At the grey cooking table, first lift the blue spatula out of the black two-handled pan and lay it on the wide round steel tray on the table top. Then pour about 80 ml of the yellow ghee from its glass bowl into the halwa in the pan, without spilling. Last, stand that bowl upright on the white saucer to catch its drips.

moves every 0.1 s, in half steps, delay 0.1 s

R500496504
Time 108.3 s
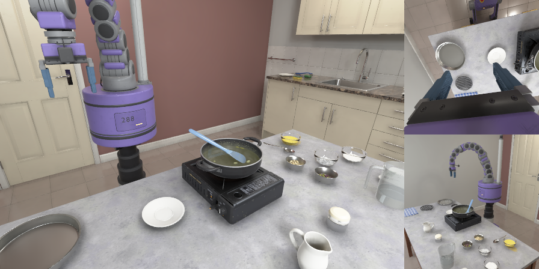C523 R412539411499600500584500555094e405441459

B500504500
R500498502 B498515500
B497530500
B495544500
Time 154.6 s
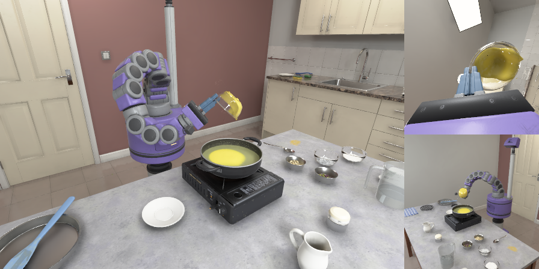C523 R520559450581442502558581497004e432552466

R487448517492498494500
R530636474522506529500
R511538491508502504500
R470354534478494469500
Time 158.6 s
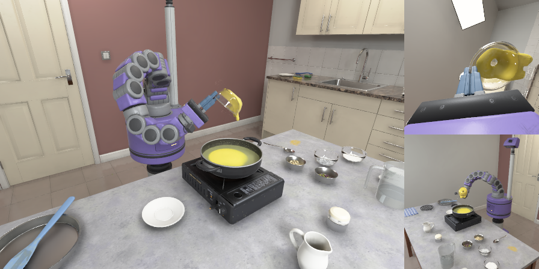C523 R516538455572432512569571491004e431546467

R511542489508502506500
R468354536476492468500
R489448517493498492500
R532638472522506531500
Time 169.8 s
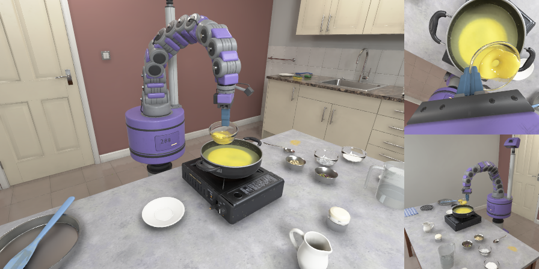C523 R520583459503600500481501402004e493491505

R402502438490470501500
R402502436490470501500
R400502434488468501500
R402502438488470501500
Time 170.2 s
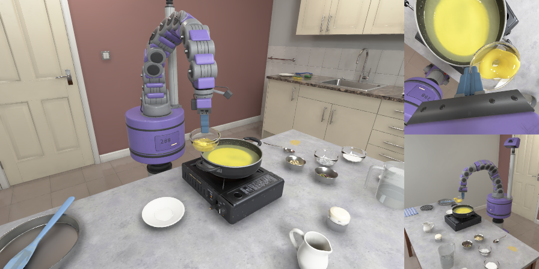C523 R499584445503600494504494400004e481490496

R400502438488470499500
R400506438490468499500
R402516438490468501500
R410530438488468501500
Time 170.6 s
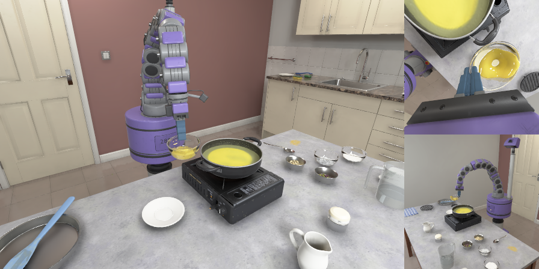C523 R479586432506599489527488404004e465490486

R423554449490466501500
R436576460492466500500
R456594471496468500500
R471602482498472500500
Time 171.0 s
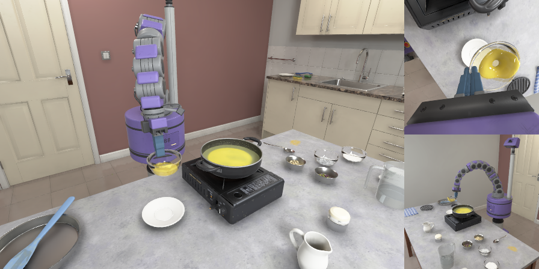C523 R464600422509599486550483415004e452500473

R481602489496476502500
R484600493496480502500
R490586497498486500500
R494570500498492500500
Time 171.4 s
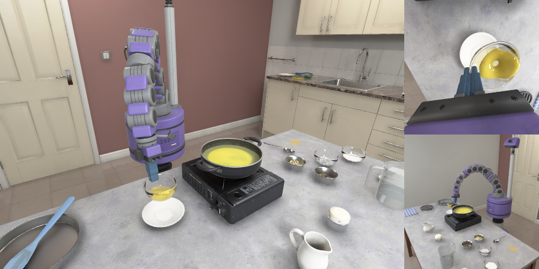C523 R460622419511599488563483424004e448515464

R498552502
R500534502
R502516502
hold
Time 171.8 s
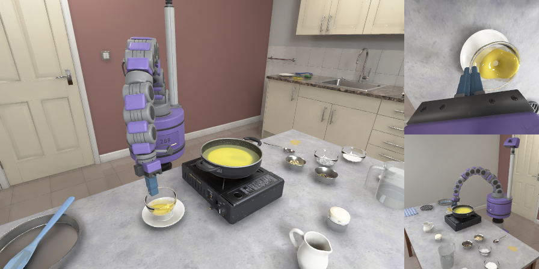C523 R459633419511599487565483426004e447521461

hold
hold
hold
hold
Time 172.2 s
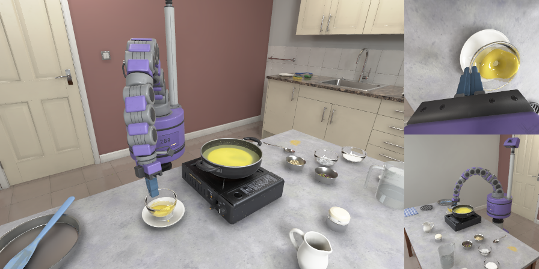C523 R459633419511599487565483426004e447521461

hold
R502496504
hold
hold
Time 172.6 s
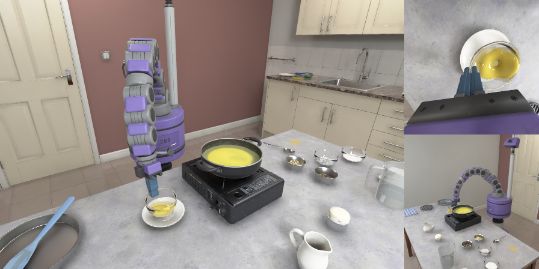C523 R459633419511599487565483426004e448521461

hold
hold
hold
R502498502
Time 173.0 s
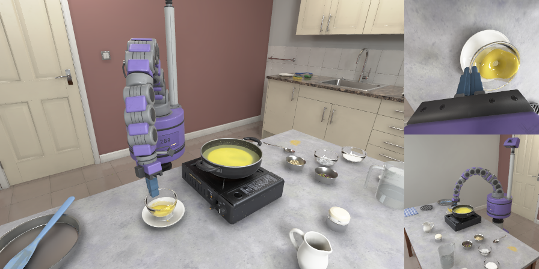C523 R459633419511599487565483426004e448521461

R502502502
R502506502
R500506502
R502506504
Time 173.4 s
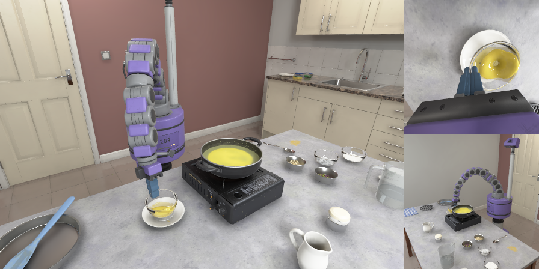C523 R460635419511599487565483426004e448523460

R502506504
R502506502
R502506502
R502506502
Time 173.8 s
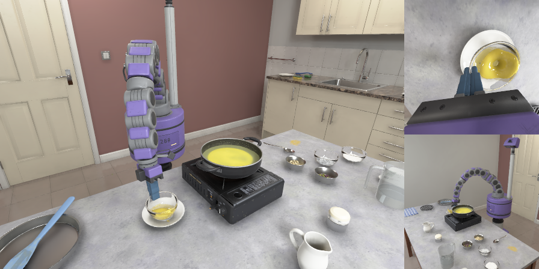C523 R460637419511599487565483426004e448524460

R502494504
R502494502
hold
hold
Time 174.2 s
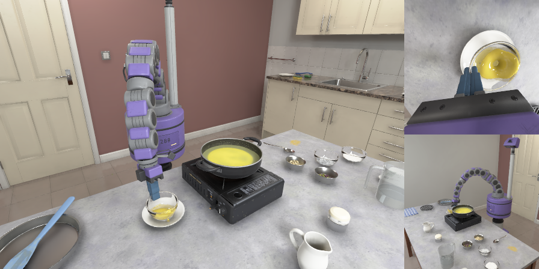C523 R460637419511599487565483426004e448524460

hold
hold
hold
R500496504500500500522
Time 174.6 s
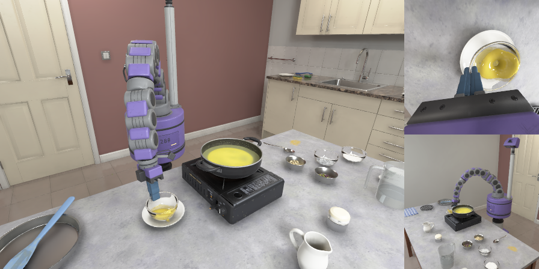C523 R460637419511599487565483426004e448524460

hold
hold
hold
hold
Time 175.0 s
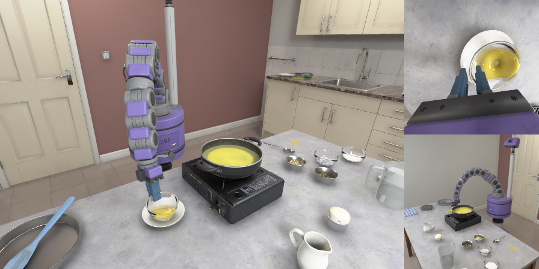C523 R460637419511599487565483426026e448524460

hold
R500490502
R500478504
R498460508
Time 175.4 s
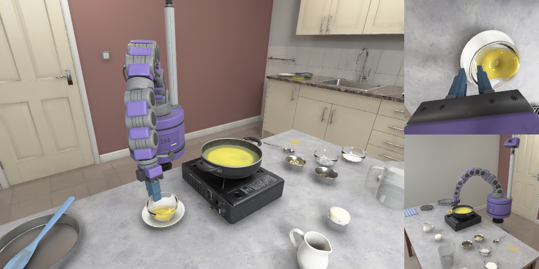C523 R460636419511599487565483426026e448523460

R493442512
R491430521500500498534
R490422533
R489424543
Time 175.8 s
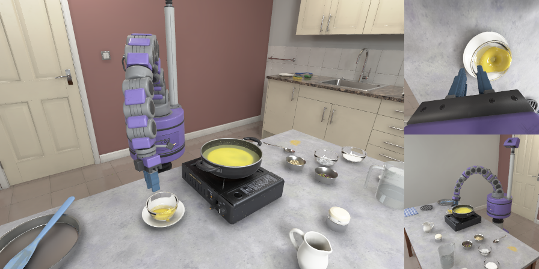C523 R458624423512598487565482426034e445511467

R489434545
R489448541
R492462528
R497478516
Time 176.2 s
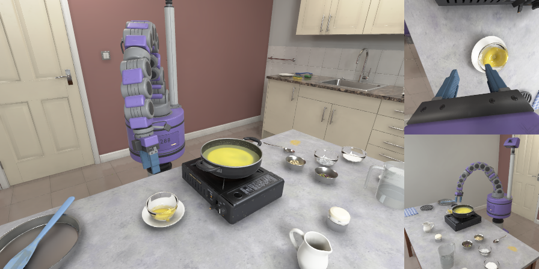C523 R456611431512598487565482426060e444501476

R500492508
hold
hold
R500496504
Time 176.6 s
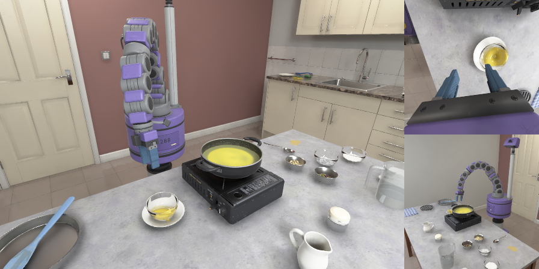C523 R455610432512598487565483426060e444500477

hold
hold
hold
hold
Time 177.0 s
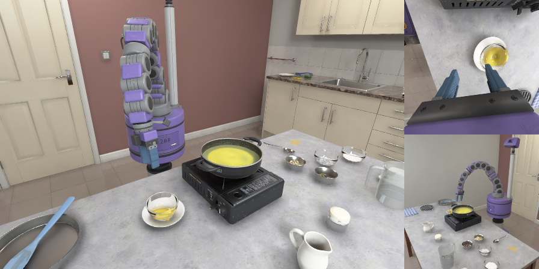C523 R455610433512598487565483426060e444500477

hold
hold
hold
hold
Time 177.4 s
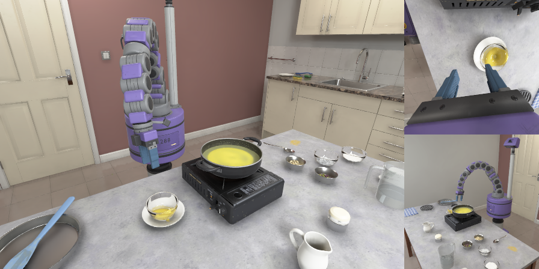C523 R455610433512598487565483426060e444500477

hold
hold
hold
hold
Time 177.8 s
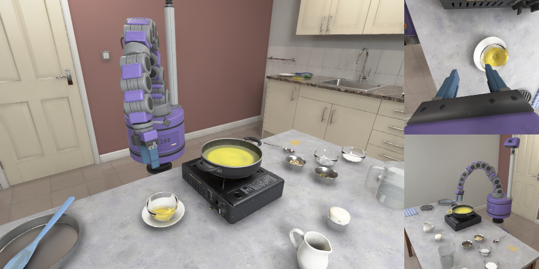C523 R455610433512598487565483426060e444500477

hold
hold
hold
hold
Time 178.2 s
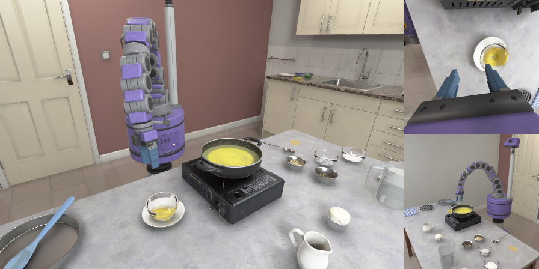C523 R455610433512598487565483426060e444500477

done
